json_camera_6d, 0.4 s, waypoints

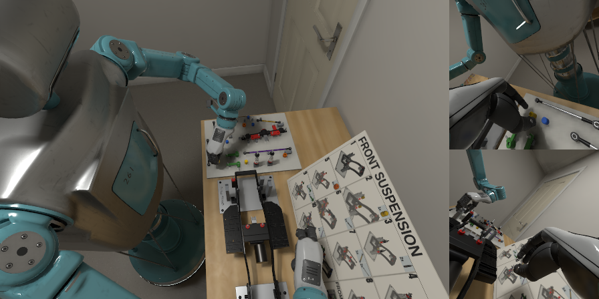R 184 224 555, 20 2 98, 21 -98 -2, 12, tips 15 33 124, 21 60 125, 4 60 125. L -25 29 815, 5 56 83, 42 -77 49, 11, tips 15 -28 125, 15 -65 125, 6 -44 74. Base. Camera 732, -6 -55 -83
{"right": {"position": [0.184, 0.224, 0.555], "rotation": [-0.958, -0.209, 0.198, 0.210, -0.978, -0.020], "gripper": 0.012, "thumb": [0.015, 0.033, 0.124], "index": [0.021, 0.060, 0.125], "middle": [0.004, 0.060, 0.125]}, "left": {"position": [-0.025, 0.029, 0.815], "rotation": [-0.905, -0.323, 0.276, 0.421, -0.766, 0.485], "gripper": 0.011, "thumb": [0.015, -0.028, 0.125], "index": [0.015, -0.065, 0.125], "middle": [0.006, -0.044, 0.074]}, "base": [0.000, 0.000, 0.000]}

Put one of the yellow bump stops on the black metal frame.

{"right": {"position": [0.184, 0.224, 0.555], "rotation": [-0.958, -0.209, 0.198, 0.210, -0.978, -0.020], "gripper": 0.012, "thumb": [0.015, 0.033, 0.124], "index": [0.022, 0.060, 0.125], "middle": [0.004, 0.060, 0.125]}, "left": {"position": [-0.025, 0.040, 0.831], "rotation": [-0.906, -0.327, 0.270, 0.421, -0.767, 0.484], "gripper": 0.012, "thumb": [0.015, -0.028, 0.124], "index": [0.015, -0.066, 0.125], "middle": [0.007, -0.044, 0.074]}, "base": [0.000, 0.000, 0.000]}
